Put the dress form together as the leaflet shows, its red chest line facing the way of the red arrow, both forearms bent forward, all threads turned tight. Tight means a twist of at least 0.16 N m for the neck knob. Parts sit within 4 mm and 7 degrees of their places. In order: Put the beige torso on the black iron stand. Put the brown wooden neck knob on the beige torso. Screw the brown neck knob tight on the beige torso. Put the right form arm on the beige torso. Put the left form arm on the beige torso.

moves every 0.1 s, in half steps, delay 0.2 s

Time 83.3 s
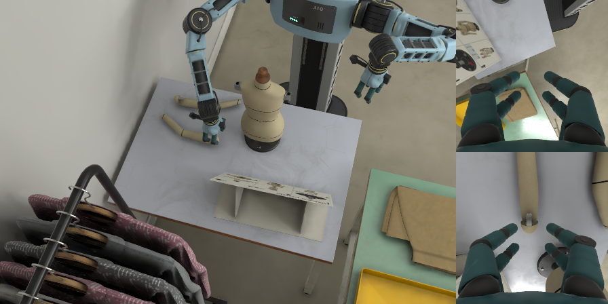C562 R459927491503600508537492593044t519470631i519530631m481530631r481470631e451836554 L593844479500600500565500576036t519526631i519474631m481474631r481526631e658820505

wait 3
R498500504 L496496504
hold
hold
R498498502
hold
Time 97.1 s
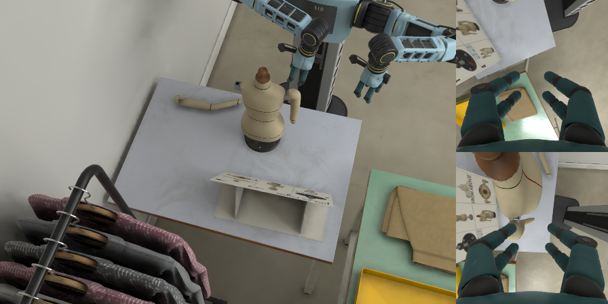C562 R533845507482598504523501597047t518469631i519532631m481531631r481469631e481787555 L592844479500600500565500576036t519526631i519474631m481474631r481526631e658819504

R410526590504500494500e400508574
R400538576
R394546564504500496500
R390554550504500496500
R390558540504500496500
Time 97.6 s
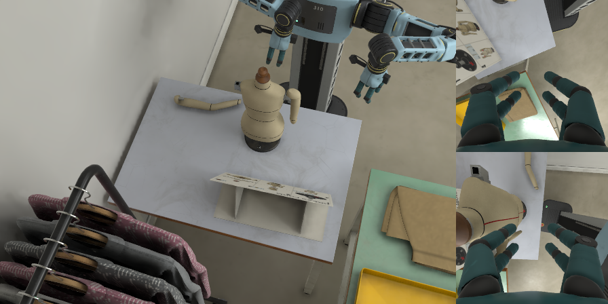C562 R514849526486599504523499597047t518469631i519532631m481531631r481469631e459789571 L592844479500600500565500576036t519526631i519474631m481474631r481526631e658819504

R390562532502500496500
R390566528502500496500e434564574
R390568526502500496500e444566574
R390568524e452568574
R392570524500500498500e460572574
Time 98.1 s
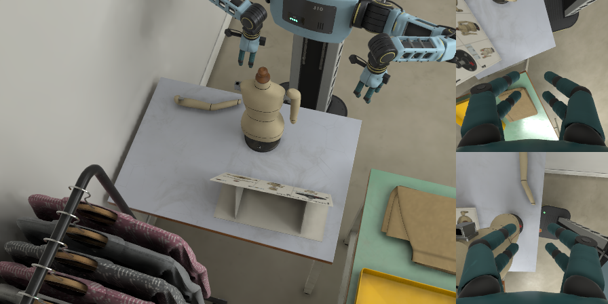C562 R490863534490599506523497597047t518469631i519532631m481531631r481469631e442803588 L592844479500600500565500576036t519526631i519474631m481474631r481526631e658819504

R392572522500500498500e468570576
R392574522500500496500
R394576520
R394576518500500498500
R396578516502498498500e494560544
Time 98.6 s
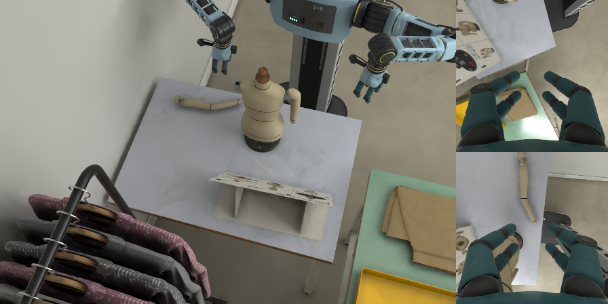C562 R465878538494600506523495597047t518469631i519532631m481531631r481469631e435819604 L592844479500600500565500576036t519526631i519474631m481474631r481526631e658819504

R396578516502498498500e496558536
R398580516502500498500e500542526
R398582516500500498500
R400586516498500498500
R404590516500500498500
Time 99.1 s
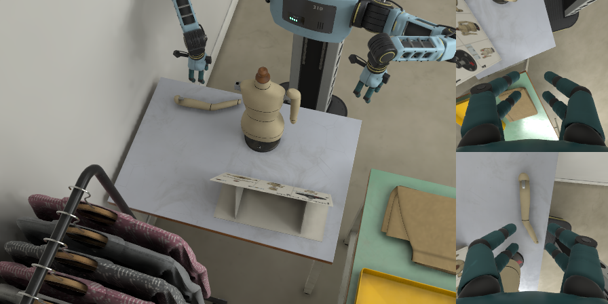C562 R442896540498600507522493597047t518469631i519532631m481531631r481469631e434829612 L592844479500600500565500576036t519526631i519474631m481474631r481526631e658819504

R410592514500500498500
R420594512500500498500
R432594510498500498500e496524470 Le498500498
R452588508e498528470
R470574508498500500500
